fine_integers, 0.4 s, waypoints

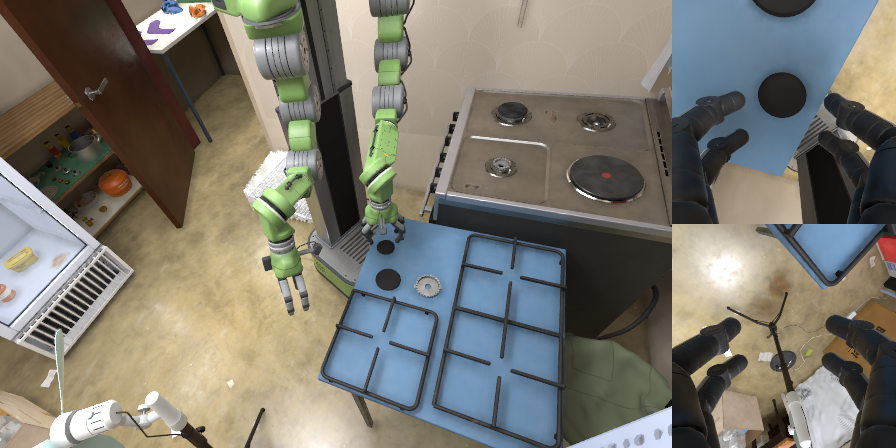R 387 -537 887, 25 -27 -93, 89 -32 33, 69, tips 18 -43 147, 18 42 147, -18 42 147, -18 -42 147. L 375 -196 787, 1 0 -100, -71 -70 -1, 64, tips 19 40 147, 18 -40 146, -18 -40 146, -18 40 147. Base. Camera 846 -653 1659, -55 34 -76, 68 72 -16
38679,-53709,88747,22847,15575,746,6905,1842,-4276,14650,1842,4229,14682,-1842,4229,14682,-1842,-4233,14680,37485,-19634,78656,-28940,12068,-87,6427,1861,4037,14692,1842,-3991,14646,-1842,-3986,14645,-1842,4003,14654,0,0,0

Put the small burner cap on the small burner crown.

38685,-53700,88753,22831,15572,752,6967,1842,-4344,14578,1842,4263,14683,-1842,4263,14683,-1842,-4268,14681,37672,-19567,73260,-29090,12014,-58,6419,1861,4036,14697,1842,-3955,14667,-1842,-4034,14666,-1842,4036,14656,-2,13,1
